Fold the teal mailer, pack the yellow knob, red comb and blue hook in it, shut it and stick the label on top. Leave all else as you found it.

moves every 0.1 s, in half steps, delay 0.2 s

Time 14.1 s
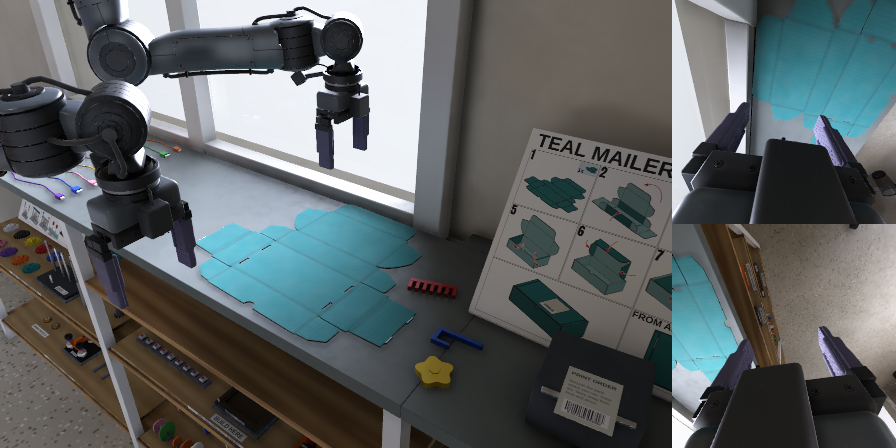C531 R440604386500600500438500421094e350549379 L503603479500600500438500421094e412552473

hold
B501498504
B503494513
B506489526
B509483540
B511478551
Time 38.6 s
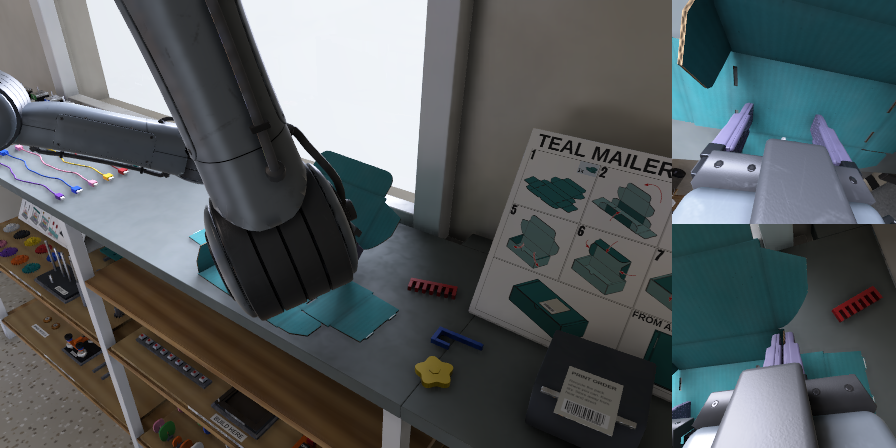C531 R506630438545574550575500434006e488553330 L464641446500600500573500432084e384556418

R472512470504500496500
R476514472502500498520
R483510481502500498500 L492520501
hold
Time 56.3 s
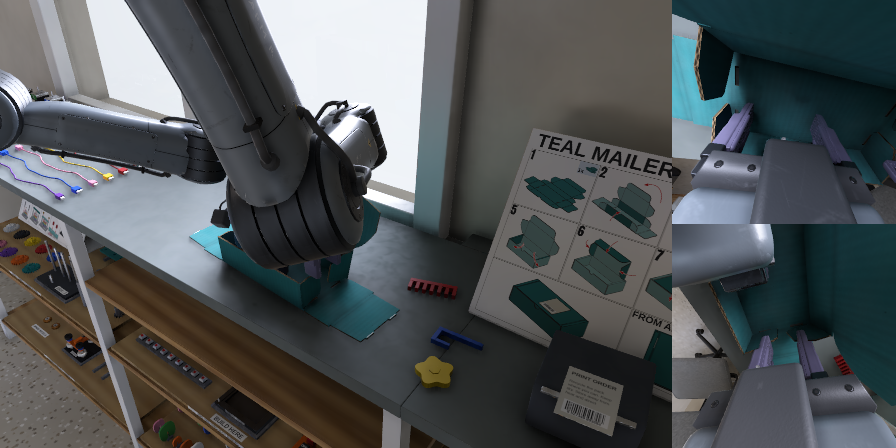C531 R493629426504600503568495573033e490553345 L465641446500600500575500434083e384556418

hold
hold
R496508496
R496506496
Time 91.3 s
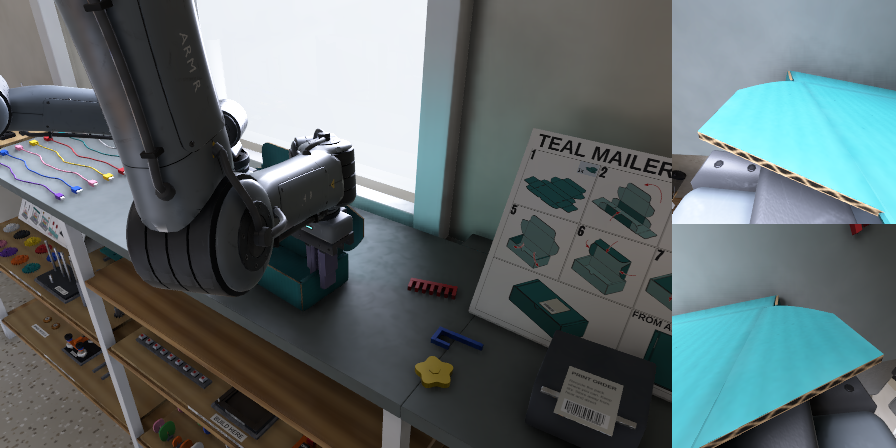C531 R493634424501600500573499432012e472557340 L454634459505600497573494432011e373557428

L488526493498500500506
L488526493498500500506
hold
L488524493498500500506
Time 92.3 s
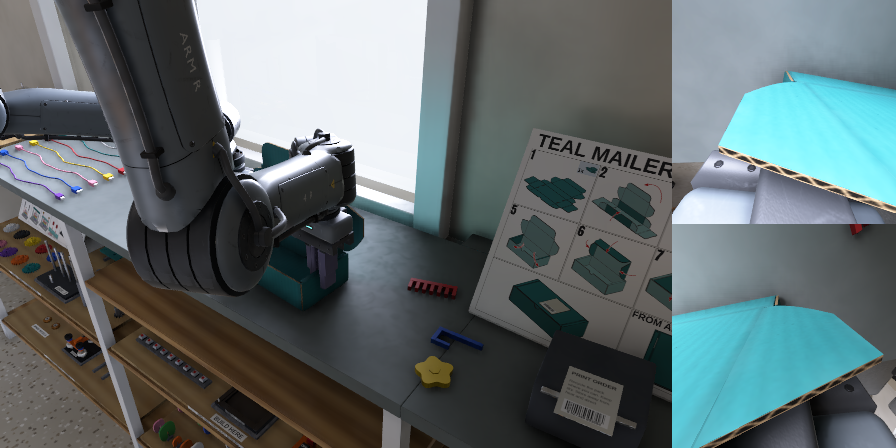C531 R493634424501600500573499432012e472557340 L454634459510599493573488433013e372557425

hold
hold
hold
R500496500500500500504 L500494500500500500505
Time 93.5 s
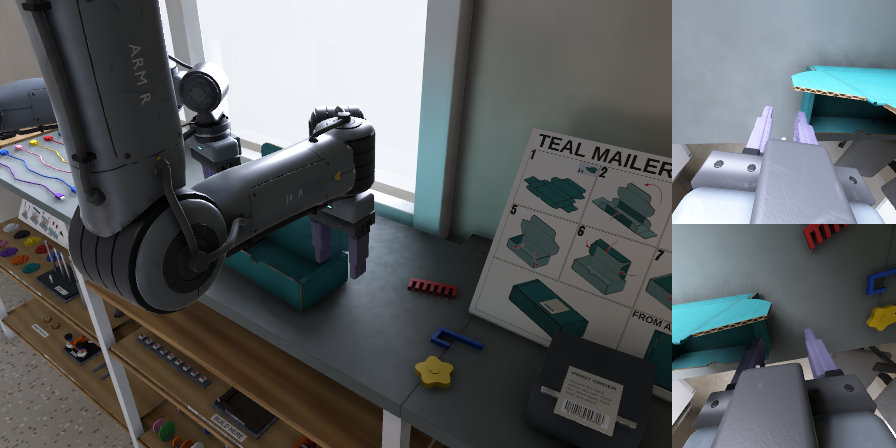C531 R502621414500600501577500436058e461558338 L443619468500600500560500420033e371558421

R572520421500480500500 L490492525500538502500e527498510
R570524423498480498500e531500484 L498492520500536502500e529498516
R568526427500480498500 L507490519500536500500
R563526431500480500500 L509492515500538500500
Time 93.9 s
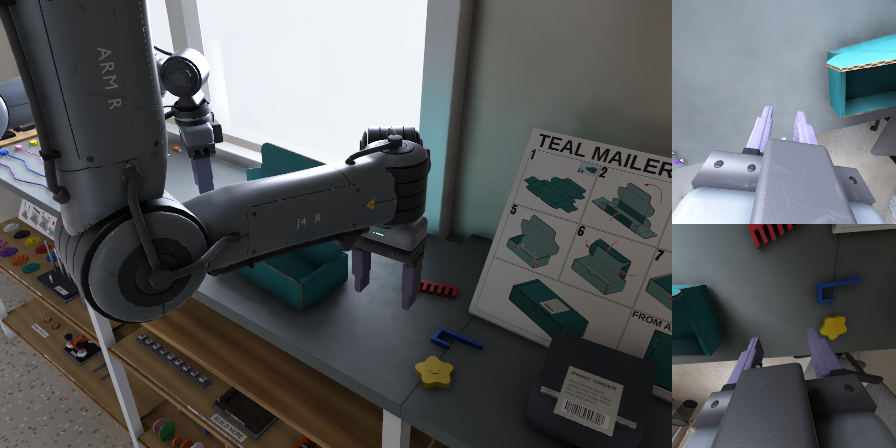C531 R517623397500600500585500448065e459558336 L436616477500600500535500406033e375557420

R548522444500484500500 L507494513500538500500
R535514463500488500500 L509494513500536500500
R517506481 L511494513500536500500e515496509
R504502494 L513492513500538500500e515496509
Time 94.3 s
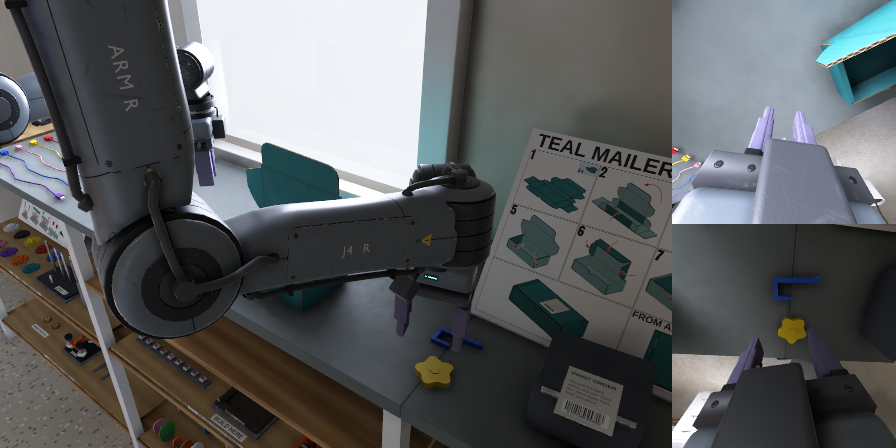C531 R531628382500600500592500460065e468557331 L437614481501600500507500400030e380557423

L511492511500538502500e513496509
R500500500 L513492509500536502500e513496511
L513492511500536500500e513496511
L511494513500538500500e509498511
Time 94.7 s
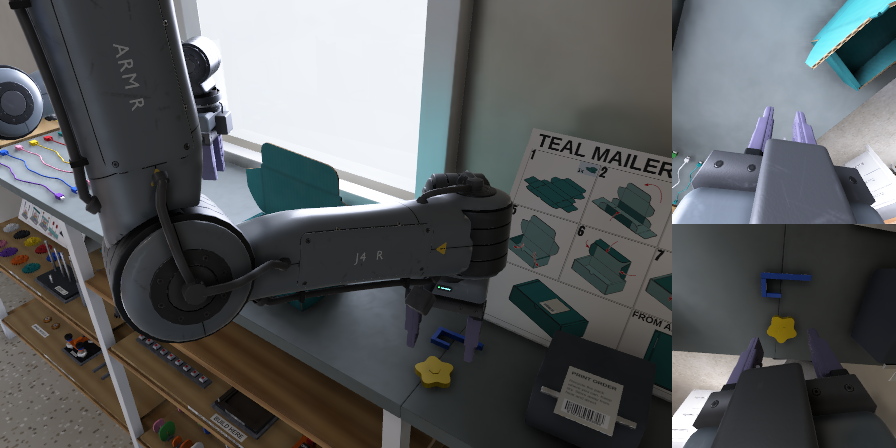C531 R533629379500600500593500463065e469557330 L439613483500600500481500402030e384556425

L511494511500538500500
L513492511500538500500
L515492511502538500500
L511494511502534500500e505496512
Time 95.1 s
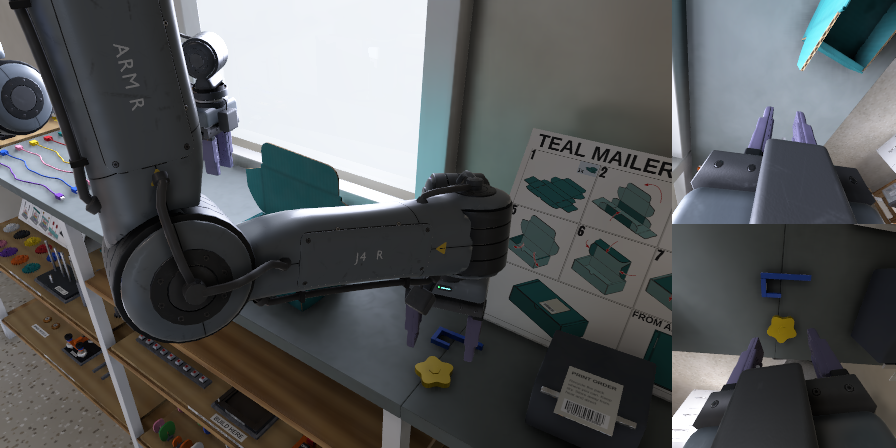C531 R533629379500600500593500463065e469557330 L442611485500600500454500411030e386555428

L506496506500520500500
hold
hold
hold
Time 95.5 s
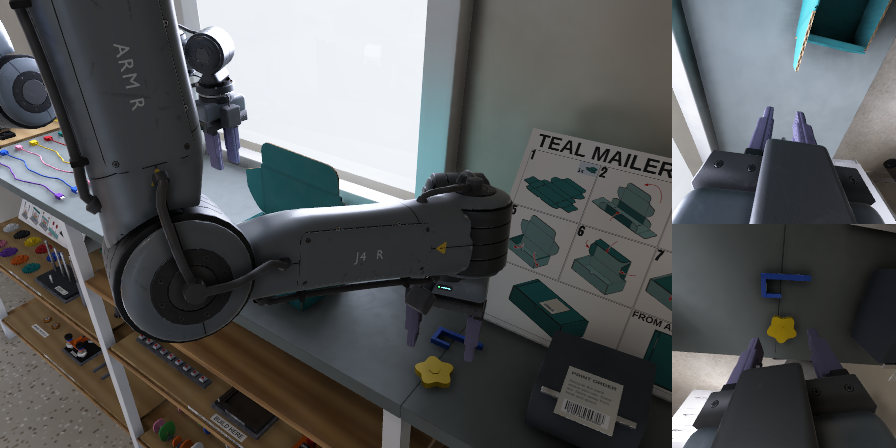C531 R533629380500600500593500463065e469557330 L445610488500600500432500426030e389554430

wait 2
R502500500
L502500502
hold
R500500502
hold
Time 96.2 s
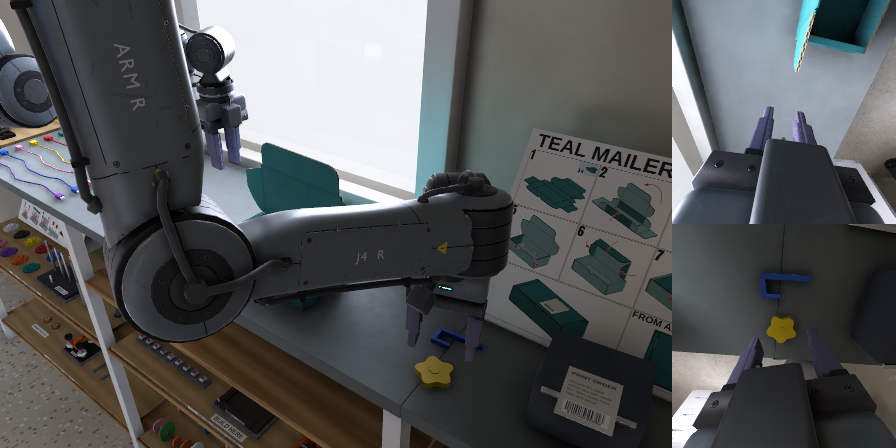C531 R533629379500600500593500463065e469557330 L445610488500600500432500426030e389554430

hold
R494530498500494500500
R490558495500490500500
R493558491 L500500498
R496542498500498500500
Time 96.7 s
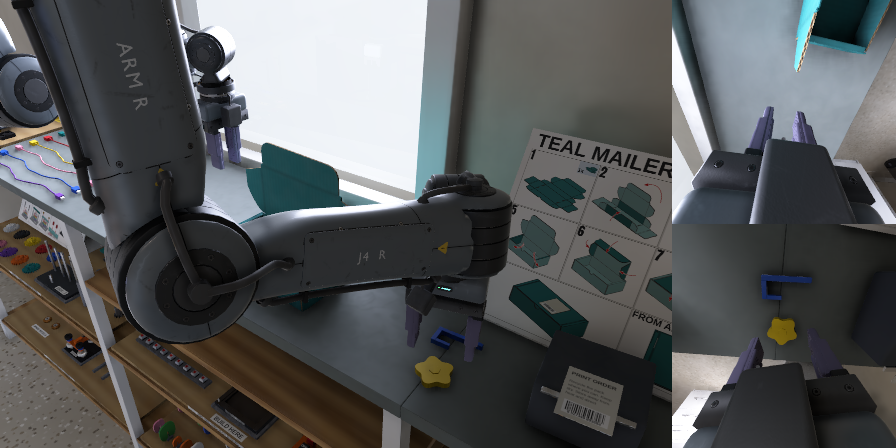C531 R533629380500600500593500463065e471556328 L445610488500600500432500426030e389554431

R498522502
hold
hold
R500500500500500500492
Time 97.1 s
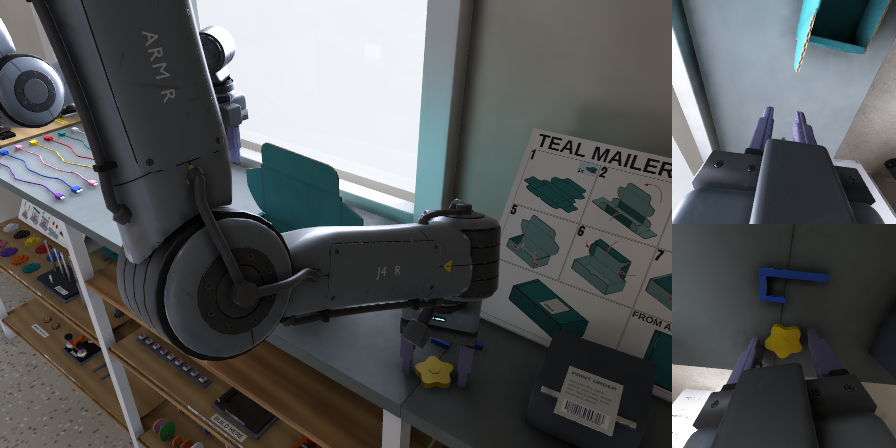C531 R532641379500600500594500467065e476555322 L445609488500600500432500426030e389554430

hold
hold
hold
hold
R500500500500500500492
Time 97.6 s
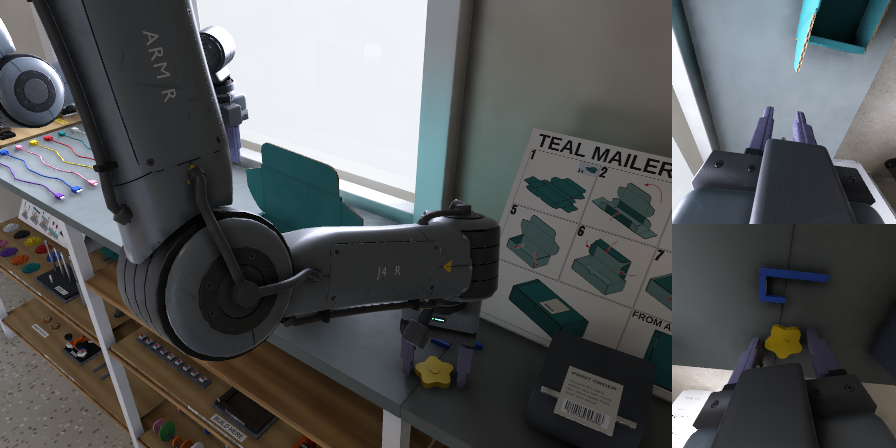C531 R532641379500600500594500467057e476555322 L445609488500600500432500426030e389554430

hold
R500500500500500500492
hold
hold
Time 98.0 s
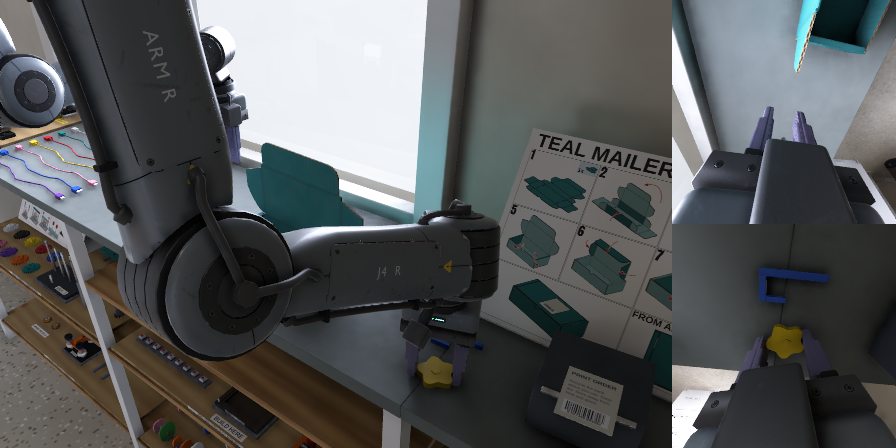C531 R532641379500600500594500467050e476555322 L445609488500600500432500426030e389554430

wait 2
R498468502
R493436508500502500500
R476432528500508500500
R456442553500516500500
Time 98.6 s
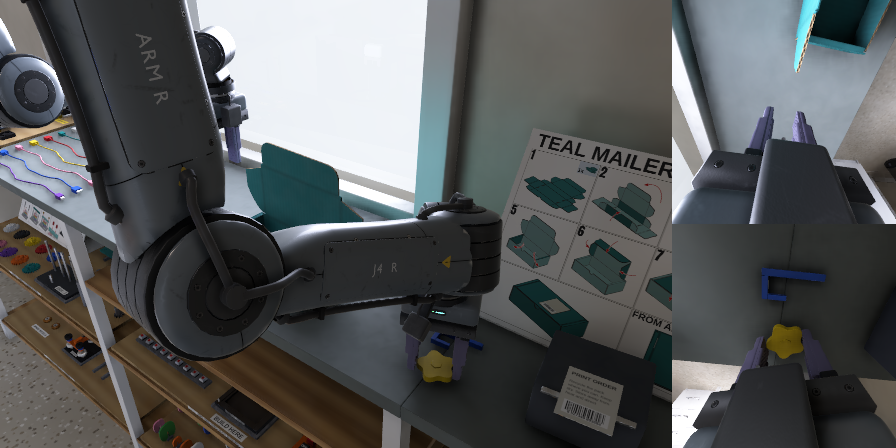C531 R531638379500600500594500467050e475555323 L445609488500600500432500426030e389554430

R441456570500522500500
R432468577500526500500
R430474579500526500500
R430478581500524500500
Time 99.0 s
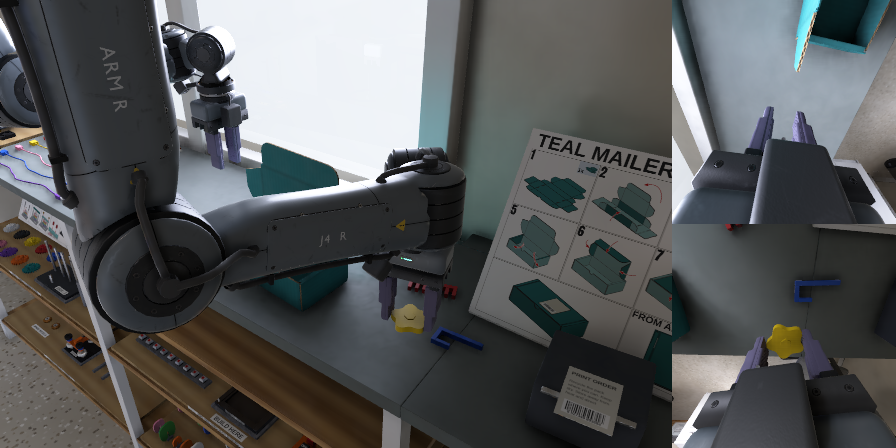C531 R521624391500600500589500455050e463557333 L445609488500600500432500426030e389554430

R430484581500522500500
R428490581500520500500
R426498579500516500500
R424502578502514502500
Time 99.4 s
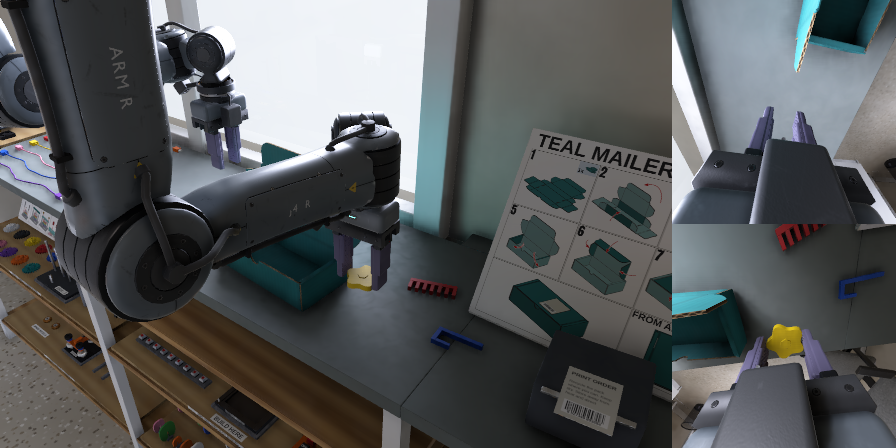C531 R506620409501600499579499439050e459558336 L445609488500600500432500426030e389554430

R424504576502510502500
R422506576500506500500
R422508574
R422508572
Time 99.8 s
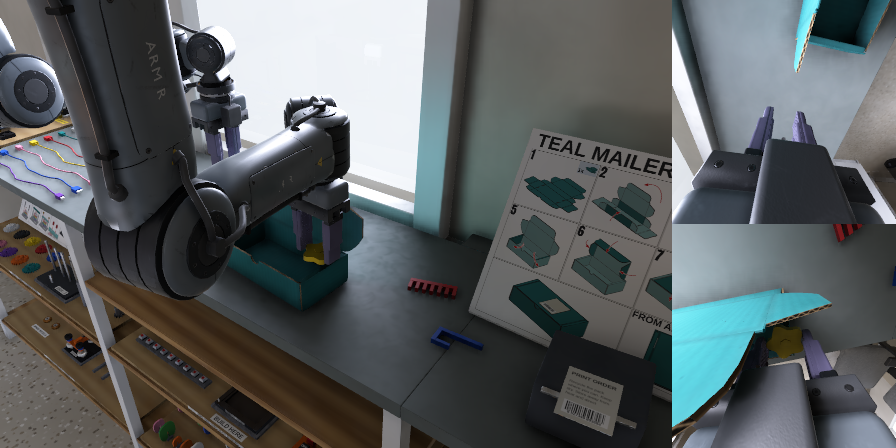C531 R489621427500600499573499432050e463558342 L445609488500600500432500426030e389554430

R420506572
R425506568
R439504558
R457502541
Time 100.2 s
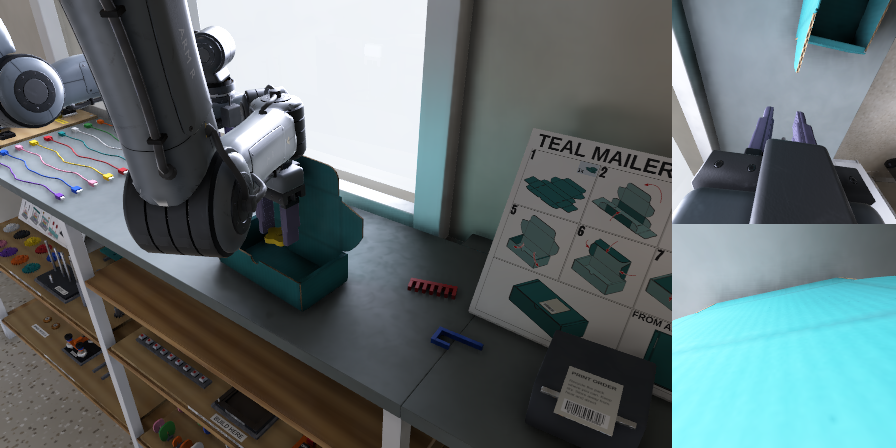C531 R472622443501600499573499432050e467557353 L445609488500600500432500426030e389554430

R476502520
hold
hold
hold
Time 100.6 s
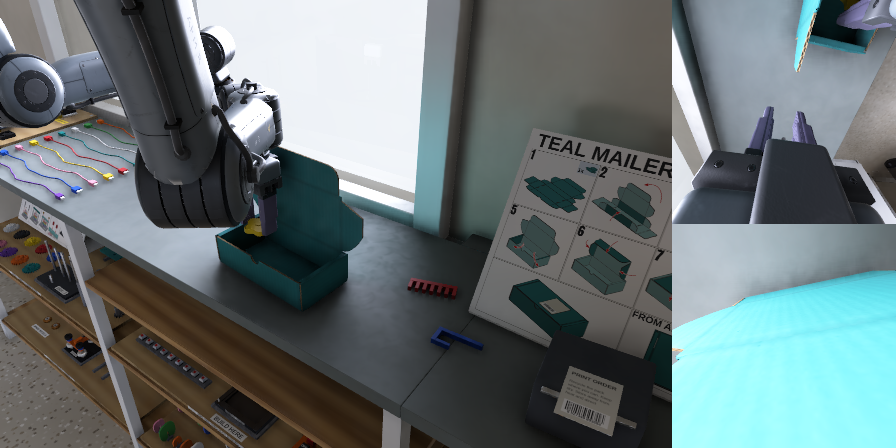C531 R464623450501600499573499432050e466555362 L445609488500600500432500426030e389554430

R500526500
R500554500e521496514
R502564500e523494516
R502560500e517494515
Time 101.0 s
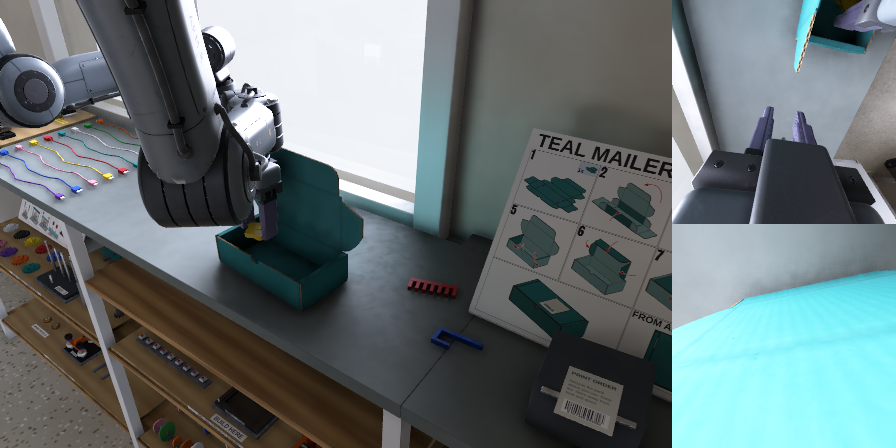C531 R464627450501600499573499432050e467555363 L445609488500600500432500426030e389554430

R498548500e509494513
R500532500502500500514e505496510
R500516500
hold
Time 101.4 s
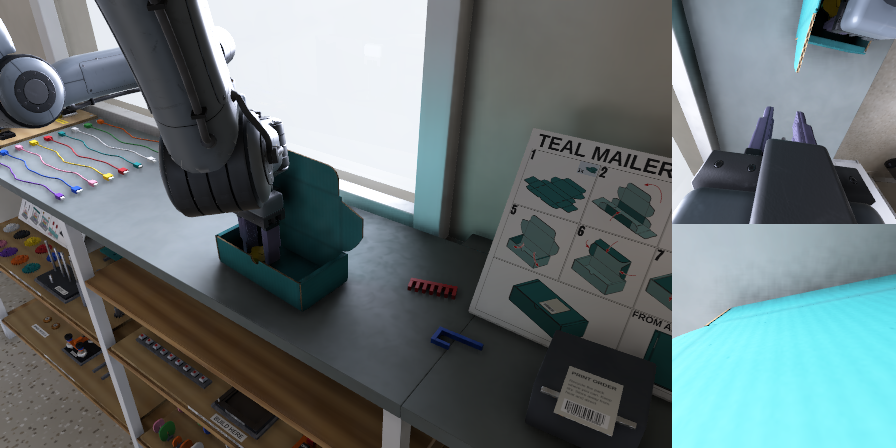C531 R464639450501600500573499432050e471554366 L445609488500600500432500426030e389554430

hold
hold
R500500500
R500494500
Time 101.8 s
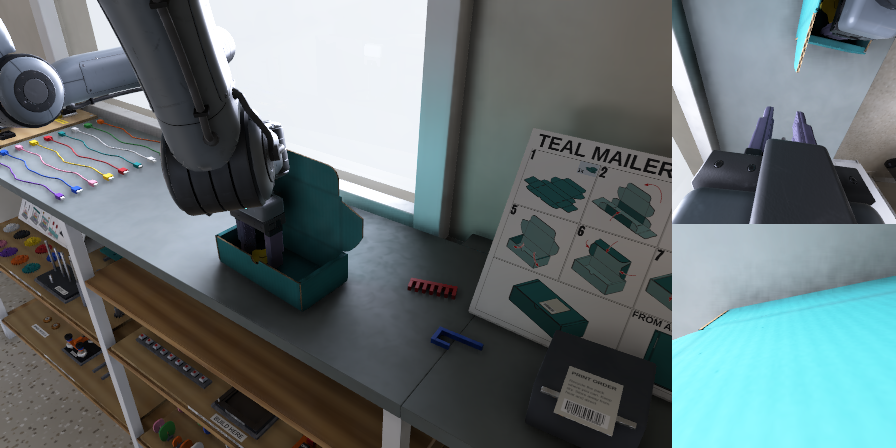C531 R464640450500600500573500432064e471553367 L445609488500600500432500426030e389554430

R500468500
R500440498
R509422491
R524420480
R547448457
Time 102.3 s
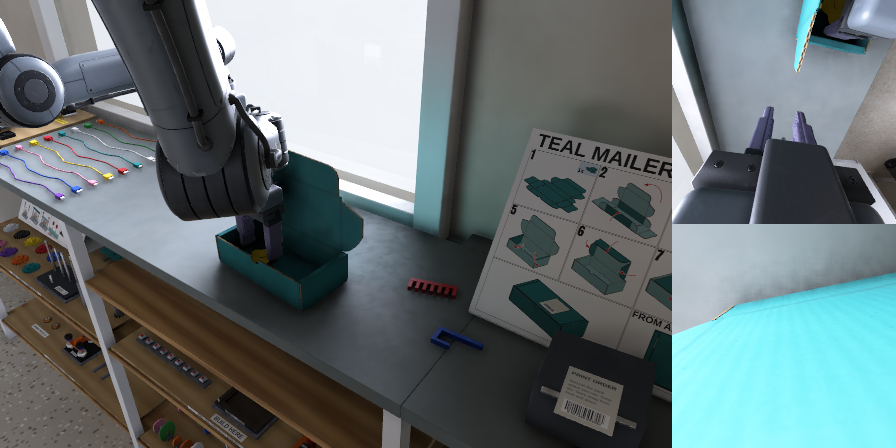C531 R464633450500600500573500432064e470554364 L445609488500600500432500426030e389554430

R569480435
R578496426
R578498426
R576498428
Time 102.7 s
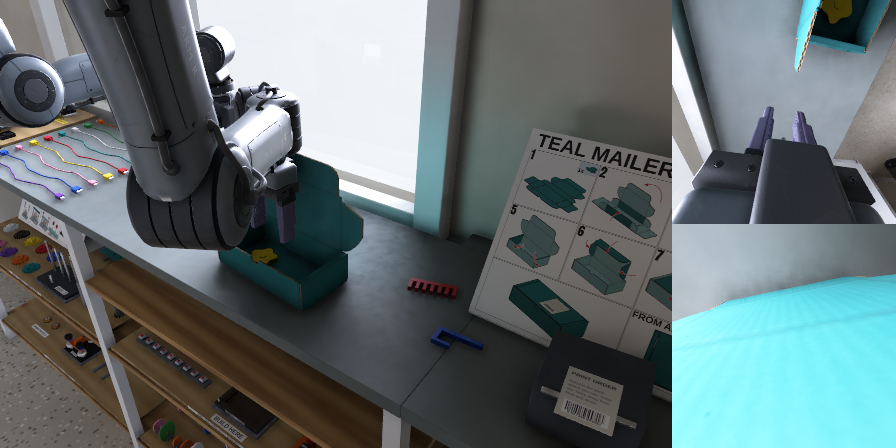C531 R473622441500600500573500432064e467557353 L445609488500600500432500426030e389554430

R578500428498504500492
R576498428498514500500
R574496429500524500500
R571498433500530500500
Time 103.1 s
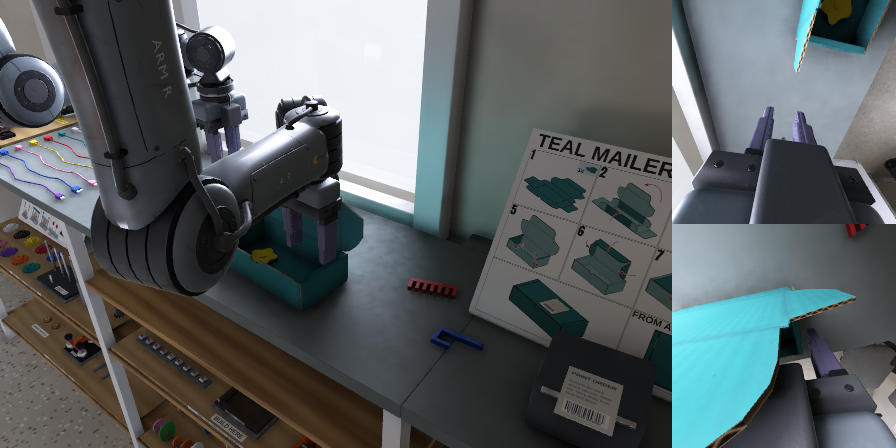C531 R490621425500600500572500431064e464558342 L445609488500600500432500426030e389554430

R567498439500534500492
R562500455500536498500
R556504472498536498492
R554506496498536500500
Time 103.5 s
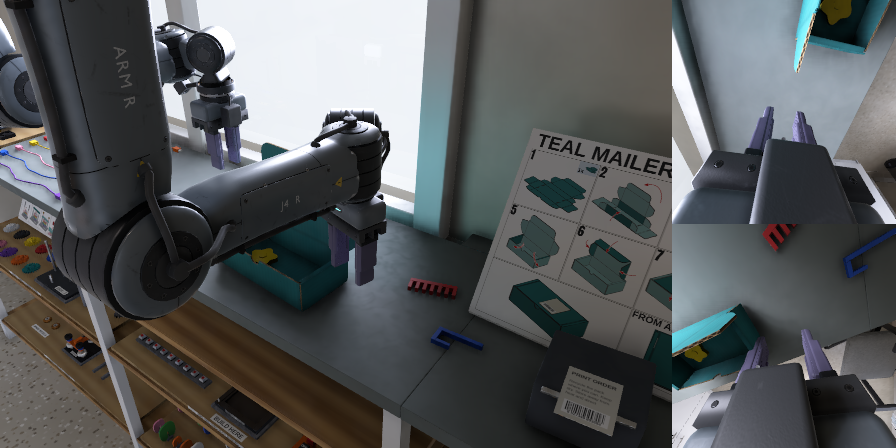C531 R506620410500600500556501417048e458558336 L445609488500600500432500426030e389554430

R549508516500536500500
R542510527500536498500
R542512531500536498500
R541512535500536500500
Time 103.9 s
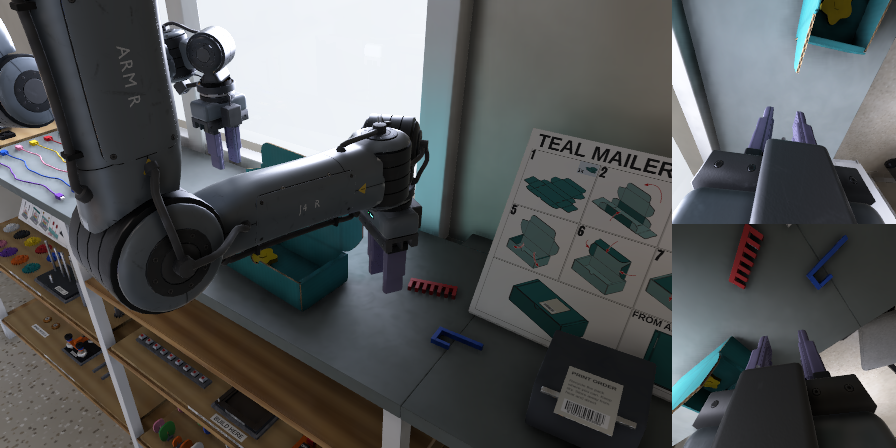C531 R518622408500600500531500405040e462558339 L445609488500600500432500426030e389554430

R541512535500536500500
R541512535500534500500
R541514535500534498500
R541512535500536498500
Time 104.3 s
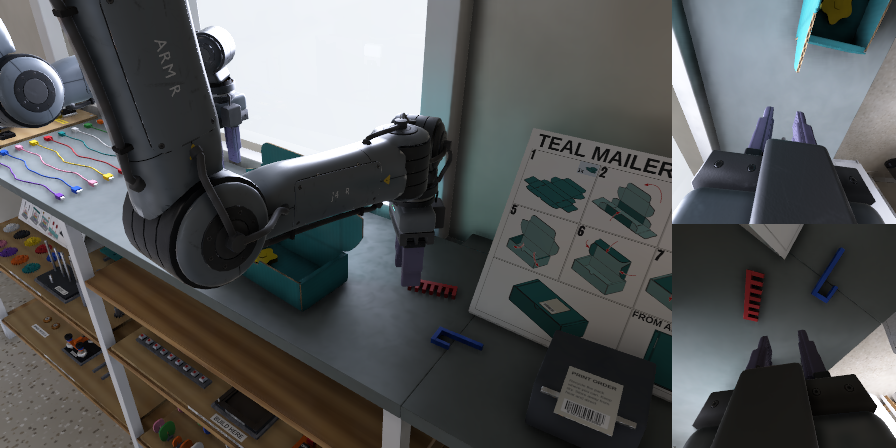C531 R527625415500600500503500400040e470557347 L445609488500600500432500426030e389554430

R540512533500536500500
R536510533502532500500e537486535
R528508526502526500500e532488529
R517504513500514498500e517494515
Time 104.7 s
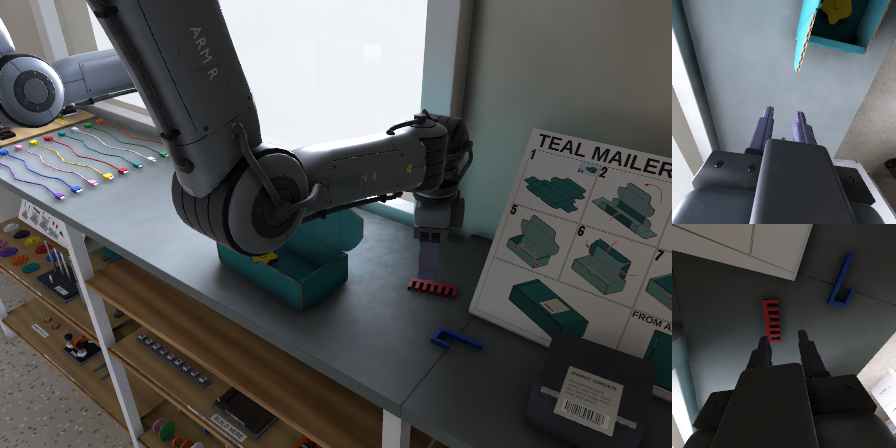C531 R536628423500600499476499403040e479555355 L445609488500600500432500426030e389554430

R506502504
R500502500500500500500
hold
R500504500
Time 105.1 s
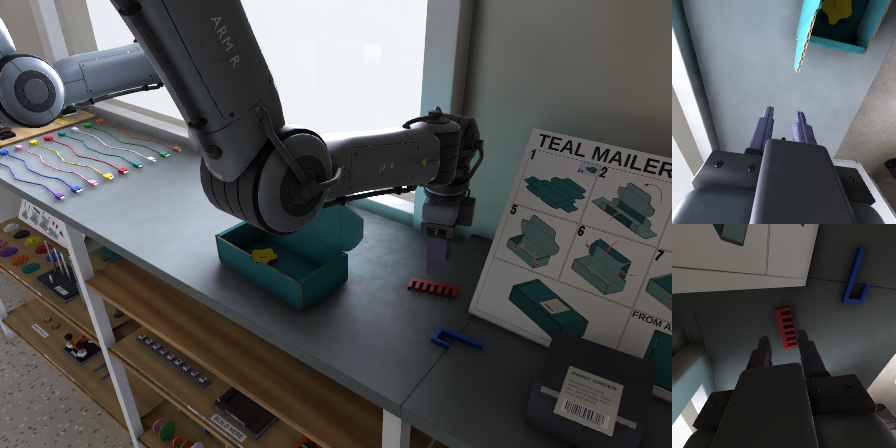C531 R540629426501600500465500406040e483553359 L445609488500600500432500426030e389554430

R494528496500498500500
R492554493
R494556494500498500500
R498540498
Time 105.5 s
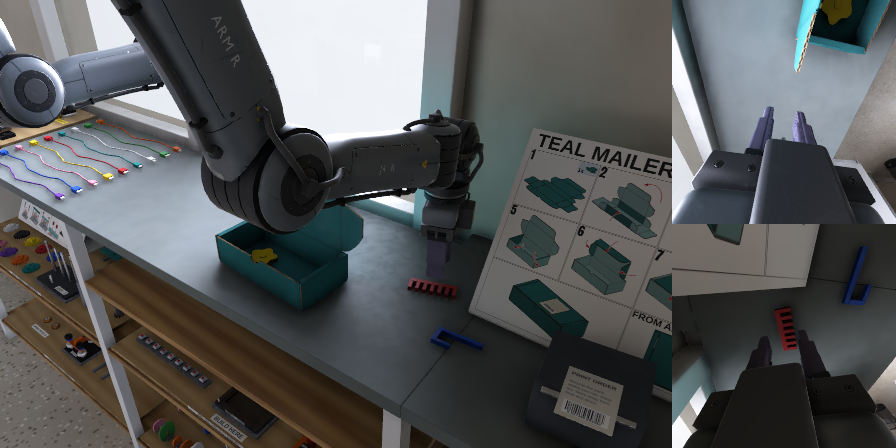C531 R540631426500600500465500406040e483553359 L445609488500600500432500426030e389554430

R500522500
hold
hold
R500498500500500500492
